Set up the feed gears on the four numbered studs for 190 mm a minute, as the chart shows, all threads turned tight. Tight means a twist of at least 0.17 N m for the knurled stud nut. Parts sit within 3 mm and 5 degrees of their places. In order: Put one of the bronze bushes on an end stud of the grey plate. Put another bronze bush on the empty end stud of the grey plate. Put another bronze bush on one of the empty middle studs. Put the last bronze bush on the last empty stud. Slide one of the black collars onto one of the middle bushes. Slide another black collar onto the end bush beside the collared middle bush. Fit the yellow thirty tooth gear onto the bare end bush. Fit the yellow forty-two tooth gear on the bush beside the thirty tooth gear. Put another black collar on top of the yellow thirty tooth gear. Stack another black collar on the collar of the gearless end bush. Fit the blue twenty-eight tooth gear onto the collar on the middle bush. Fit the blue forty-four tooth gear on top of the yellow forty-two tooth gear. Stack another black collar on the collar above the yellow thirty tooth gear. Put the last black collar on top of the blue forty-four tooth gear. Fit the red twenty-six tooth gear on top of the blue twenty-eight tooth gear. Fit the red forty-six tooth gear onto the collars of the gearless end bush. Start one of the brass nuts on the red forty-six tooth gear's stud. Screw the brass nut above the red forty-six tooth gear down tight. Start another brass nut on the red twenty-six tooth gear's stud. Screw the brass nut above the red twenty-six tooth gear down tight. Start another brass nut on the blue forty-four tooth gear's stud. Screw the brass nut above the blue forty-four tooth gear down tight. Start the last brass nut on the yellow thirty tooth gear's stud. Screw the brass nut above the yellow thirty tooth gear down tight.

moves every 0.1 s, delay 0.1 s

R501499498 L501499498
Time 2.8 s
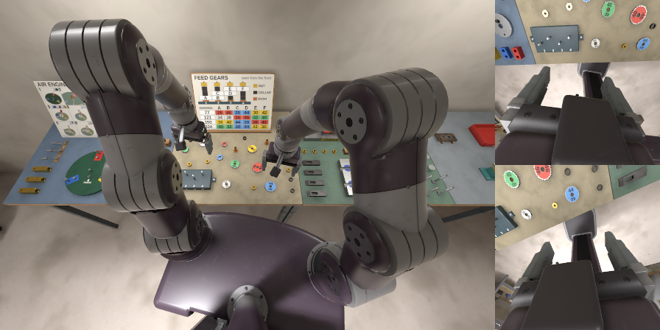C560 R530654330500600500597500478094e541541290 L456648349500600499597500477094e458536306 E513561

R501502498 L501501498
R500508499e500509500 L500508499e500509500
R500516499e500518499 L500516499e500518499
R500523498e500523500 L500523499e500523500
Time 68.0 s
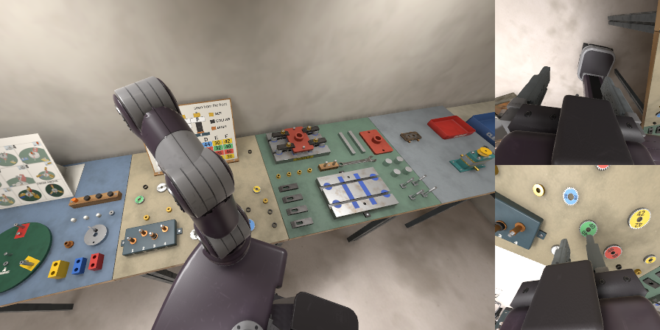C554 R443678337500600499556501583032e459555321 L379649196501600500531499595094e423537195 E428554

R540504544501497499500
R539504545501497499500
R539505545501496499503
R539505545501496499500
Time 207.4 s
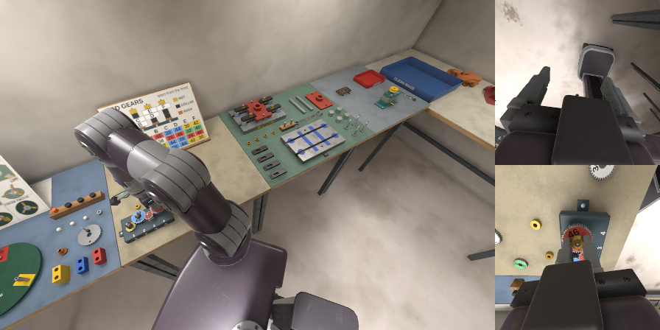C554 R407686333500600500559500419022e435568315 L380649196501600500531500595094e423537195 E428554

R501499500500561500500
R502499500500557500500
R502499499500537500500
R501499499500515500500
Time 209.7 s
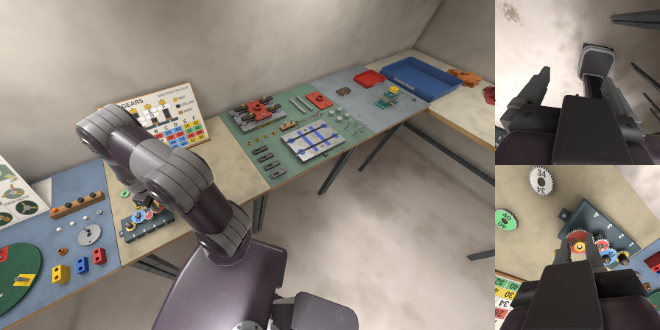C554 R412684333500600500480500402029e437565315 L380649196501600500531500595094e424537195 E428554

R536498503500458499500
R536500504500457500500
R535502505500457500500
R535503507501456500500
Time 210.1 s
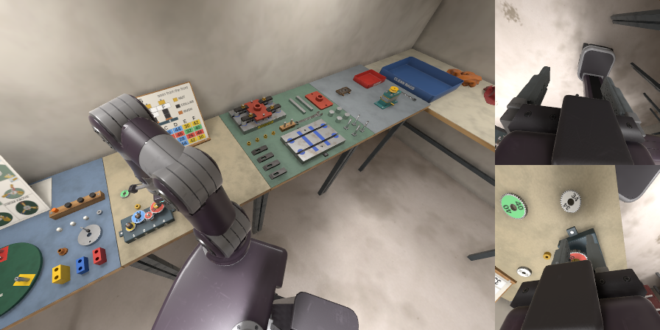C554 R426683334499600500537500407032e444562317 L380649196501600500531500595094e423537195 E428554

R535503508501456499500
R535503508500456499503
R535505509500456499500
R534506511500457500500
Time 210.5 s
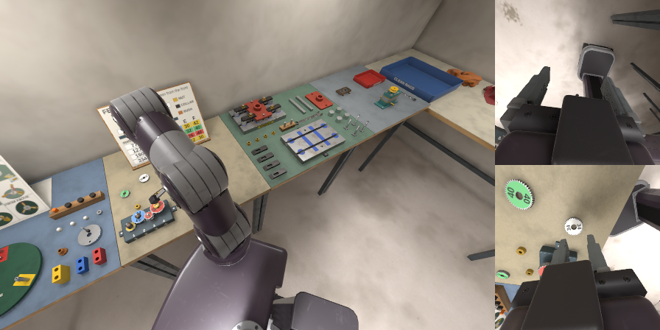C554 R438685336500600500581500441035e451561322 L379649196501600500531500595094e423537195 E428554

R533506513500457500500
R533506514500456499503
R533506514501456499500e521506516
R532507515501457500500e522507516
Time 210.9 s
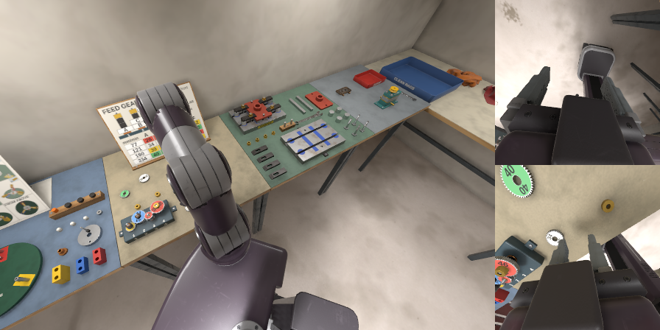C554 R454688342500600500600500508038e459562329 L379649196501600500531500595094e423537195 E428554

R531508517500457500500e522508516
R529508518500456500500e522509516
R524509515500456500500e519510509 Le499500500
R517508511500459500500e514510505
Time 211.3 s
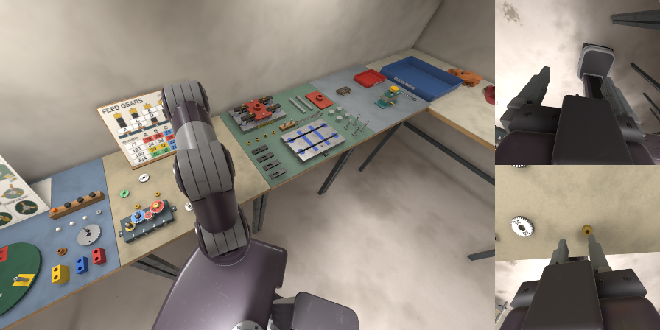C554 R466691348500600500576500565038e468565336 L379649196501600500531500595094e423537195 E428554

R509504505501474500500e506506503
R504501501501490500500e501502501
Re500501500
hold
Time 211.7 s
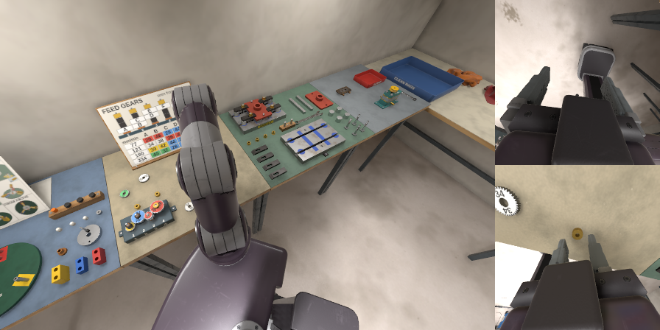C554 R469693351500600500552500585038e472567338 L379649196501600500531500595094e423537195 E428554

hold
R500514500e499515502 Le499500500
R500527500e498527504 Le498500500
R500525499e499525503 Le498499500
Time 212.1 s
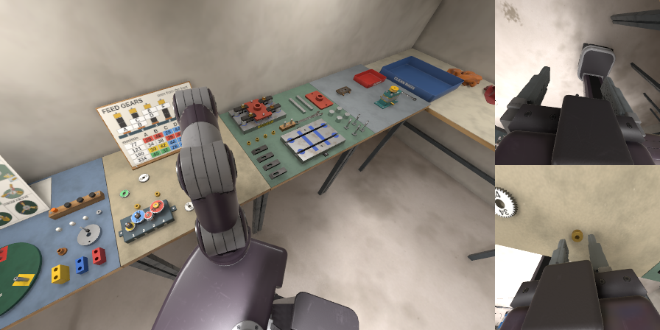C554 R469697351500600500552500585038e472570338 L379649196501600500531500595094e423537195 E428554

R500514499500500500500e499515500 Le498499500
R500505499
R501501499
hold
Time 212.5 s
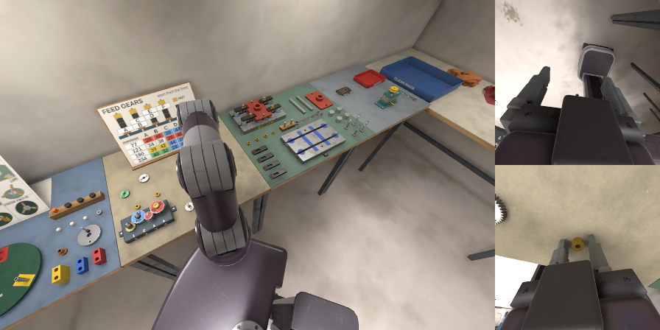C554 R469703351500600500552500585038e472578338 L379649196501600500531500595094e423537194 E428554

R501499500500500500462
hold
hold
R500500499
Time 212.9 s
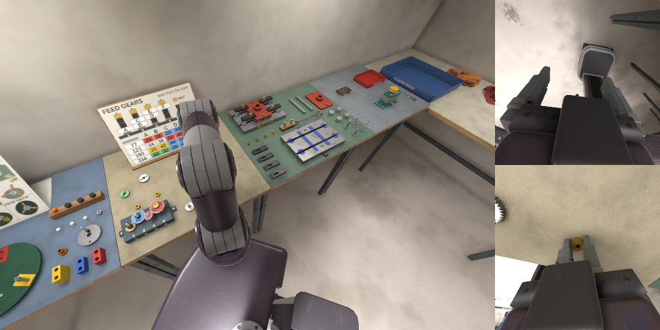C554 R469703351500600500552500585022e472578339 L379649196501600500531500595094e423537195 E428554

hold
hold
R492493495500479500500e493494492
R481485491500458500500e487488485
R469479486500449500500
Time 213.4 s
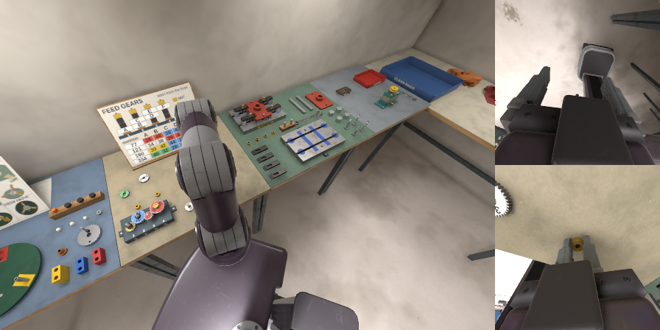C554 R468703350500600500543500590022e471577337 L379649196501600500531500595094e423537194 E428554

R460477482500449500500
R455477480500449500500
R454477480500448501500
R454478480499448501500
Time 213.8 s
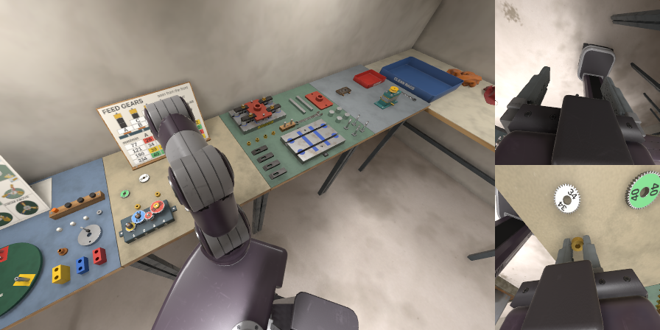C554 R450693343501600501462500592022e461569328 L379649196501600500531500595094e423537195 E428554

R454480480499449501500
R453481480499449501500
R452482479499448501500
R452484478499448501500
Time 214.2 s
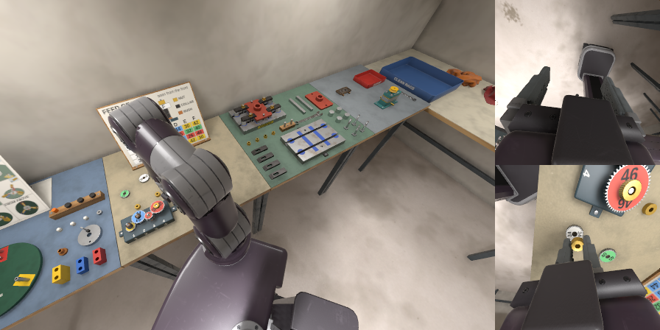C554 R431685335501600501409500542022e451564318 L379649196501600500531500595094e423537195 E428554

R452486478499449501500
R451489479499449500500
R453495479499448500500
R463504484499448501500
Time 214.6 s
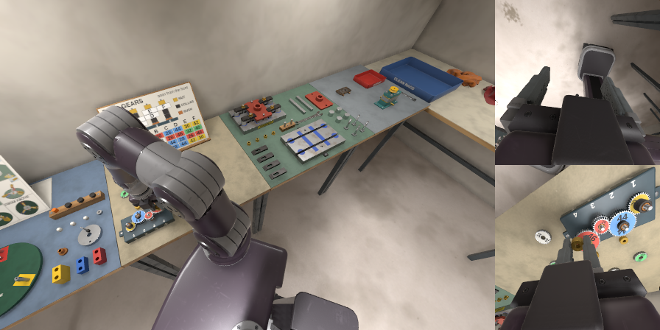C554 R410680327501600501405501469022e442563310 L380649196501600500531500595094e423537195 E428554

R476511489499452502500
R488509495500469502500
R496504498500488501500
hold
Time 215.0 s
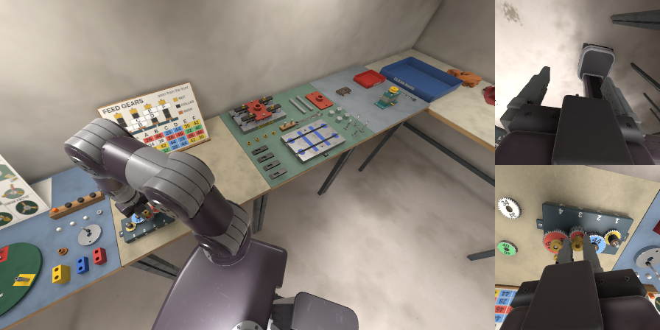C554 R402683323500600500436500423022e436567307 L380649196501600500531500595094e423537195 E428554

R501499500
hold
R501500500
R501502500
R501504500
